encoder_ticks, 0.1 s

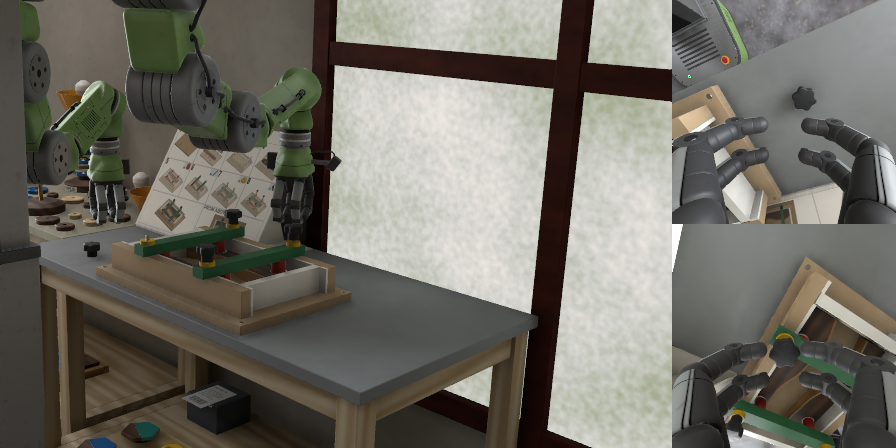R joints -25 15 42 43 136 125 -51, 548 16 914, 0 0 -100, -85 -53 0, 32, tips 18 -24 130, 18 24 130, -18 24 130, -18 -24 130. L joints 35 -6 22 92 128 138 -20, 382 407 859, 1 -1 -100, 38 92 -1, 32, tips 18 24 131, 18 -24 131, -18 -24 130, -18 24 130. Torso joints 784. Base. Camera -623 -1185 1333, 71 66 -24, 69 -73 4
1768,2223,2524,2540,3595,3469,1464,32,18,-24,130,18,24,130,-18,24,130,-18,-24,130,2450,1982,2296,3097,3506,3621,1817,32,18,24,131,18,-24,131,-18,-24,130,-18,24,130,784,0,0,2048

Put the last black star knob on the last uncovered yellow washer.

1769,2222,2524,2541,3595,3469,1465,32,18,-24,130,18,25,130,-18,24,130,-18,-24,130,2505,2023,2235,3075,3555,3543,2002,32,18,24,131,18,-24,131,-18,-24,130,-18,23,130,784,0,0,2048
